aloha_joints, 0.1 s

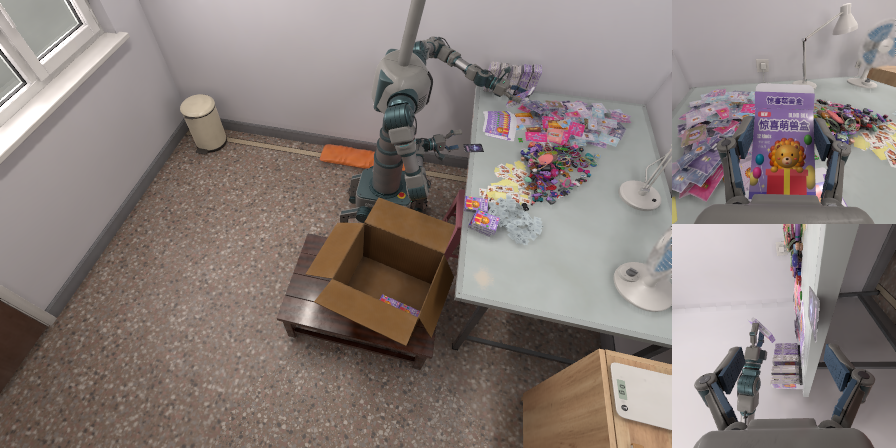R joints 30 20 -99 111 -75 -77 6, 342 71 763, 93 36 8, 6 6 -100, 96. L joints 30 66 -41 114 -21 -17 -93, 598 290 903, 93 -36 -9, -36 -93 1, 71. Torso joints 269. Base. Camera 140 -1499 2152, -17 55 -82, 97 25 -3
[0.527, 1.153, -0.712, 1.990, -0.375, -0.295, -1.620, 0.74, 0.530, 0.354, -1.735, 1.943, -1.303, -1.351, 0.099, 1.00, 0.269, 0.000, 0.000, 0.000]

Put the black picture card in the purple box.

[0.525, 1.152, -0.711, 1.988, -0.377, -0.294, -1.620, 0.69, 0.509, 0.354, -1.741, 1.941, -1.271, -1.433, 0.061, 1.00, 0.269, 0.000, 0.000, 0.000]
